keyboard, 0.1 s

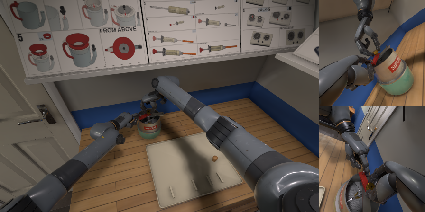R -57 570 610, -2 100 0, -95 -2 30, 17, tips 17 31 123, 25 64 125, 6 64 124, -13 41 59. L -148 624 558, 21 89 41, -40 46 -79, 0, tips 35 -77 94, 30 -110 120, 6 -40 65, -13 -37 60. Base. Camera 743, 0 66 75, 100 0 0

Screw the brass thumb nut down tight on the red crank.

R> x15
